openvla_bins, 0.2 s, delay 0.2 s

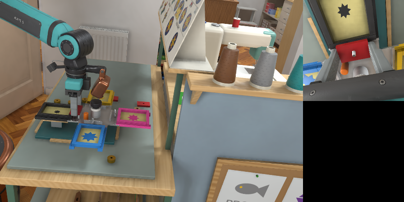R -257 23 1027, -11 88 46, -1 -47 88, 53. Camera 620, 11 -88 -46

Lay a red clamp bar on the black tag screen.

128 128 128 128 128 128 149
